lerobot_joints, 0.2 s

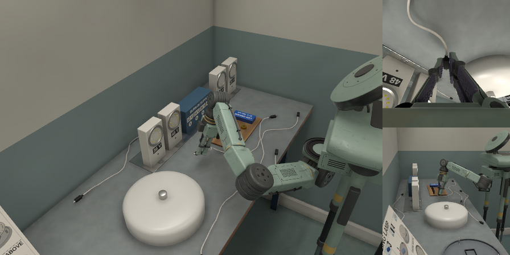R joints -66 109 66 110 -99 -105 -89, 684 91 98, 22 20 -95, -66 75 0, 13. Torso joints 579. Base. Camera 219 994 976, 39 -70 -60, -88 -46 -4
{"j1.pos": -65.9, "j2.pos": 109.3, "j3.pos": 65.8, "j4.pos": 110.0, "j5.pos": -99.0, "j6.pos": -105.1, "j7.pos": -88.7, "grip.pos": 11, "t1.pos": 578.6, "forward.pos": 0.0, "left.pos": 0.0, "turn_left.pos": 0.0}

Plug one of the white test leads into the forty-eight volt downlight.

{"j1.pos": -63.6, "j2.pos": 107.7, "j3.pos": 65.6, "j4.pos": 108.5, "j5.pos": -97.0, "j6.pos": -103.4, "j7.pos": -79.8, "grip.pos": 0, "t1.pos": 578.7, "forward.pos": 0.0, "left.pos": 0.0, "turn_left.pos": 0.0}
